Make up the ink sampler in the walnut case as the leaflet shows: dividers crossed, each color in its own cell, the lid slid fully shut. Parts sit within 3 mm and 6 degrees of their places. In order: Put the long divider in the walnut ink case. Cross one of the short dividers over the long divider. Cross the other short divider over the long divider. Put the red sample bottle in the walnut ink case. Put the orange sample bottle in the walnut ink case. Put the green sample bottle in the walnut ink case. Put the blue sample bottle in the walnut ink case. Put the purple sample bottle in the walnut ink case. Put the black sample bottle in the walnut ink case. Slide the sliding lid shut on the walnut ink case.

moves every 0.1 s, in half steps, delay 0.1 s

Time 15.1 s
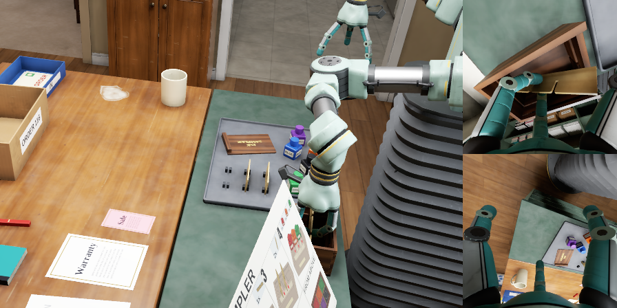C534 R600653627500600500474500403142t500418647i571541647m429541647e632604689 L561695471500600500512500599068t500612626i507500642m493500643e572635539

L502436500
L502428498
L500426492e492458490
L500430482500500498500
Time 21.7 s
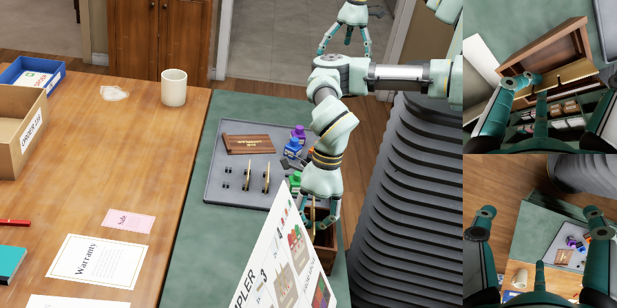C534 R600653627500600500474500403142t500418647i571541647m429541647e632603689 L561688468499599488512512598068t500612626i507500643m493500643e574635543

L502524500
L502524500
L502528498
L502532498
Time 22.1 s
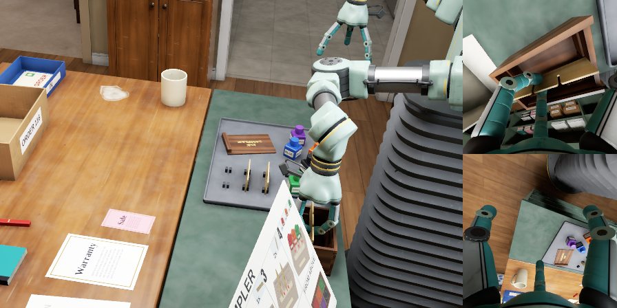C534 R600653627500600500474500403142t500418647i571541647m429541647e632603689 L561692468499599488512512598068t500612626i507500643m493500643e574637543

L502528498
L502518498
hold
L502502500
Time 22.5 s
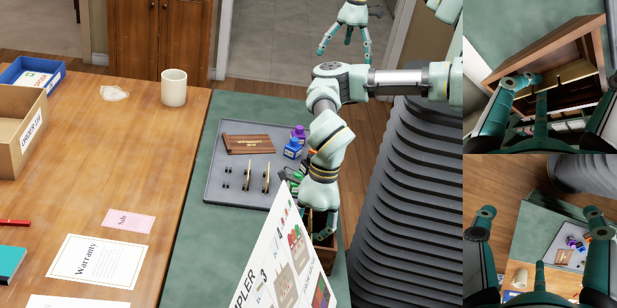C534 R600653627500600500474500403142t500418647i571541647m429541647e632603689 L561696468499599488512512598068t500612626i507500643m493500643e575640543

hold
hold
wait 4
Li509495501m491495501
Li507496500m493496500
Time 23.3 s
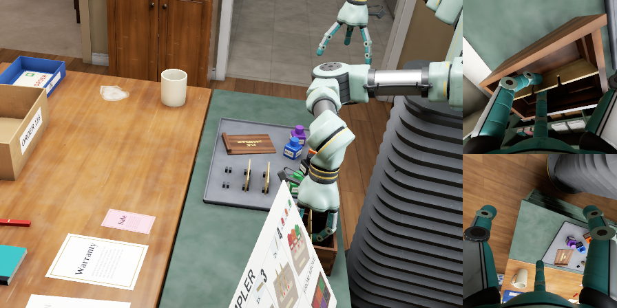C534 R600653627500600500474500403142t500418647i571541647m429541647e632603689 L561696468499599488512512598068t500612626i507500643m493500643e575641544

Li507496499m493496499
Li504496502m496497502
Li500497503m500497503
Li496499502m504499502
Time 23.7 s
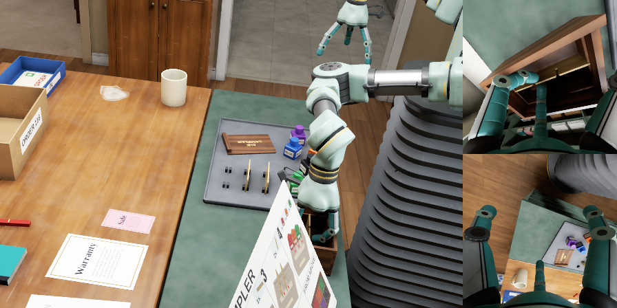C534 R600653627500600500474500403142t500418647i571541647m429541647e632603689 L561696468499599488513512598076t500612626i513496642m487496642e575640544

Li494501501m506500501
Li498500502m501500502
Li501499502
Li502499501m498499501
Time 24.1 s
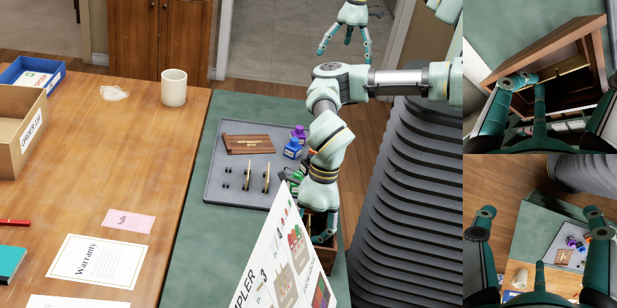C534 R600653627500600500474500403142t500418647i571541647m429541647e632603689 L561696468499599488512512598073t500612626i510494645m490494645e575641544

hold
hold
hold
hold
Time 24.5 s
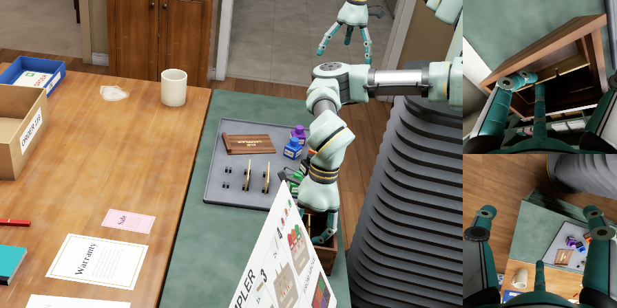C534 R600653627500600500474500403142t500418647i571541647m429541647e632603689 L561696468499599488512512598076t500612626i511493646m488493646e575641544

Le495482503
Le487450502
Le482424499
Le480406496
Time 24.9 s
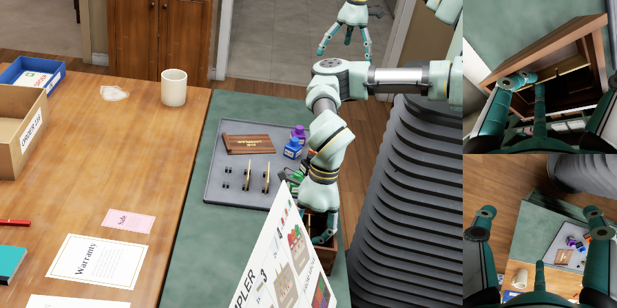C534 R600653627500600500474500403142t500418647i571541647m429541647e632604689 L561696468499599488512512598076t500612626i511493646m488493646e574638544

Le482398490
L502498498500500500500e483398482
Re498504500 Le486394477
Le488394467
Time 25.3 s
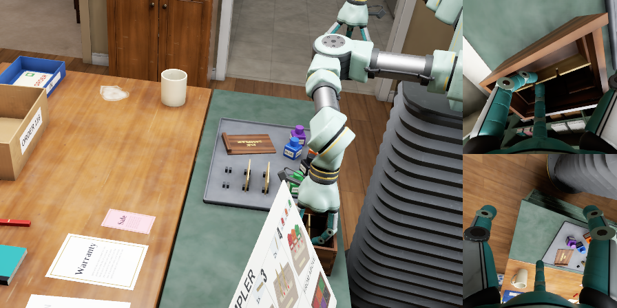C534 R600653627500600500474500403142t500418647i571541647m429541647e632603689 L561696468499599488512512599076t500612626i511493646m488493646e571623542

Le492392460
L500496500e495394452
L500492502e499402451
L500472502e505422473
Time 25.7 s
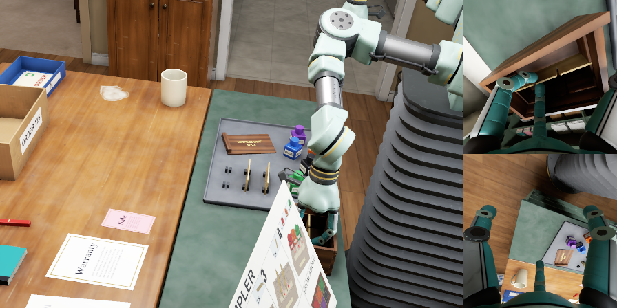C534 R600653627500600500474500403142t500418647i571541647m429541647e632604689 L561697468499599488512512599076t500612626i511493646m488493646e570606537

L499446504
L495420515
L485406534
L467422565502498500500
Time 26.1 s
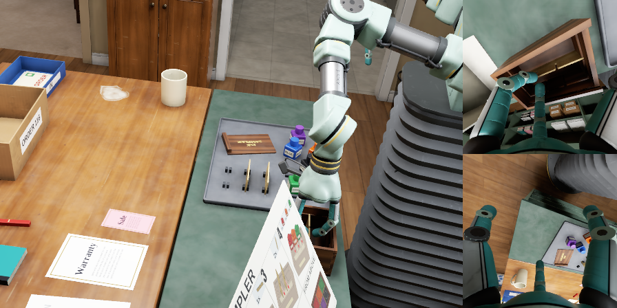C534 R600653627500600500474500403142t500418647i571541647m429541647e632604689 L560689469499599488512512598076t500612626i511493646m488493646e571594534

L451452596
L438478618504498499500e534486576
L432494629e534498576
L429500633504498499500e531506569
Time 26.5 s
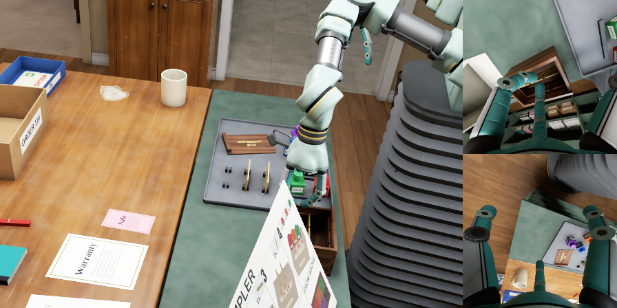C534 R600653627500600500474500403142t500418647i571541647m429541647e632604689 L552681483499599489512511599076t500612626i511493646m488493646e576588544

L429502635e530512565
L429502635504498501500e527516558
L429504633504498501500e523522551
L431508631504498501500
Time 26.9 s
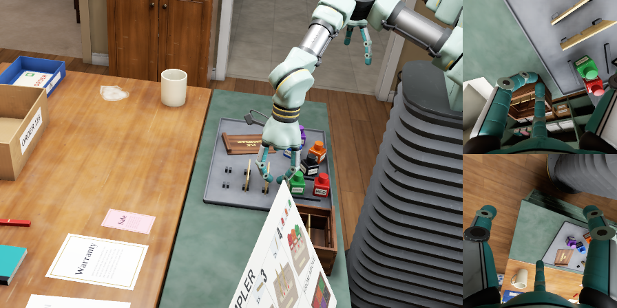C534 R600653627500600500474500403142t500418647i571541647m429541647e632604689 L541682504499600490511510599076t500612626i511493646m488493646e581589555

L435516624504498501500
L450530600
L464542570504498501500
L482536537
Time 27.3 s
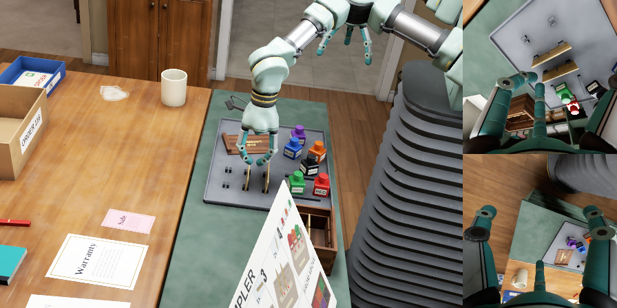C534 R600653627500600500474500403142t500418647i571541647m429541647e632604689 L531685522500600492510508599076t500612626i511493646m488493646e584593561

L491522517
hold
hold
L502498498
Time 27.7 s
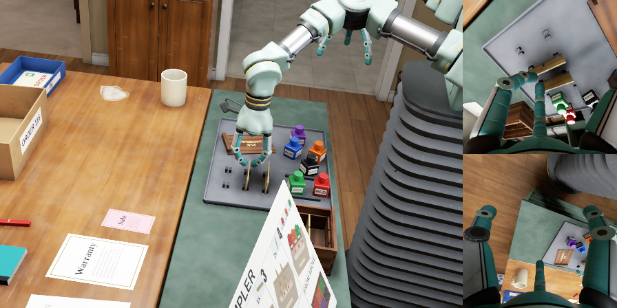C534 R600653627500600500474500403142t500418647i571541647m429541647e632604689 L529689526500600493509507599076t500612626i511493646m488493646e583597562

hold
hold
hold
hold
L503496496
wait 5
L501520496
L501540496
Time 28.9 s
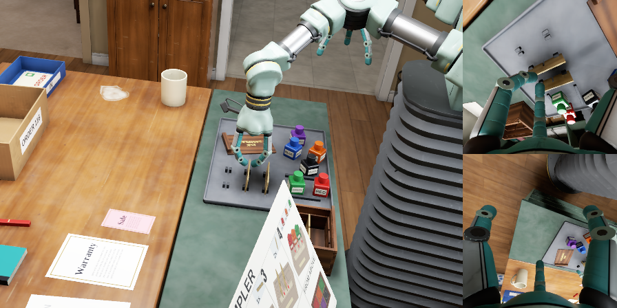C534 R600653627500600500474500403142t500418647i571541647m429541647e632604689 L529689526499600493509507599076t500612626i511493646m488493646e583597562

L503550496
L503546496
L503530496
hold
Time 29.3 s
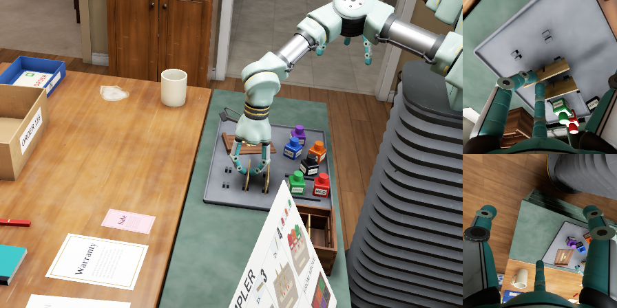C534 R600653627500600500474500403142t500418647i571541647m429541647e632604689 L529696525500600493509507599076t500612626i511493646m488493646e582602562

hold
hold
hold
Li486508492m514508492
hold
